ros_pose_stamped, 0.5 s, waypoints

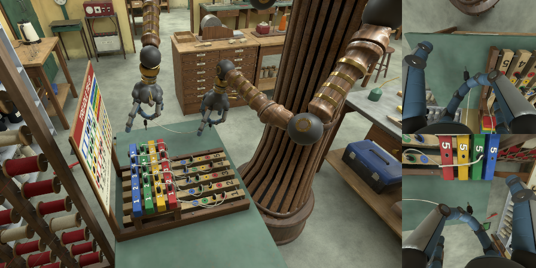R 697 -344 245, 17 -12 -98, 33 -93 17, 0, tips 0 -6 164, 116 0 177, 0 8 165, -116 0 177. L 424 -209 159, 16 -13 -98, -33 93 -17, 0, tips 0 7 165, 115 0 177, 0 -8 165, -115 0 177. Base. Camera 1078 470 853, -51 -58 -63, -75 66 -1
right_pose: {position: {x: 0.6971, y: -0.3442, z: 0.2453}, orientation: {x: 0.979, y: 0.176, z: 0.072, w: 0.075}}
right_gripper: {position: 0.0000}
right_thumb: {thumb_x: 0.0000, thumb_y: -0.0061, thumb_z: 0.1643}
right_index: {index_x: 0.1159, index_y: 0.0001, index_z: 0.1770}
right_middle: {middle_x: 0.0000, middle_y: 0.0080, middle_z: 0.1646}
right_ring: {ring_x: -0.1156, ring_y: -0.0001, ring_z: 0.1769}
left_pose: {position: {x: 0.4241, y: -0.2092, z: 0.1591}, orientation: {x: -0.176, y: 0.979, z: -0.076, w: 0.068}}
left_gripper: {position: 0.0000}
left_thumb: {thumb_x: 0.0000, thumb_y: 0.0067, thumb_z: 0.1648}
left_index: {index_x: 0.1150, index_y: 0.0000, index_z: 0.1772}
left_middle: {middle_x: 0.0003, middle_y: -0.0077, middle_z: 0.1650}
left_ring: {ring_x: -0.1155, ring_y: -0.0005, ring_z: 0.1769}
base: {forward: 0.0000, left: 0.0000, turn_left: 0.000}

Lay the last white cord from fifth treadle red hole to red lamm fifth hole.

right_pose: {position: {x: 0.7107, y: -0.2272, z: 0.2672}, orientation: {x: 0.896, y: 0.412, z: 0.092, w: 0.136}}
right_thumb: {thumb_x: 0.0000, thumb_y: 0.0084, thumb_z: 0.1509}
right_index: {index_x: 0.1166, index_y: 0.0001, index_z: 0.1763}
right_middle: {middle_x: 0.0003, middle_y: -0.0142, middle_z: 0.1452}
right_ring: {ring_x: -0.1161, ring_y: -0.0001, ring_z: 0.1767}
left_pose: {position: {x: 0.4685, y: -0.1040, z: 0.1586}, orientation: {x: -0.412, y: 0.896, z: -0.136, w: 0.092}}
left_thumb: {thumb_x: 0.0000, thumb_y: -0.0087, thumb_z: 0.1508}
left_index: {index_x: 0.1155, index_y: 0.0000, index_z: 0.1769}
left_middle: {middle_x: 0.0000, middle_y: 0.0148, middle_z: 0.1451}
left_ring: {ring_x: -0.1162, ring_y: -0.0004, ring_z: 0.1768}
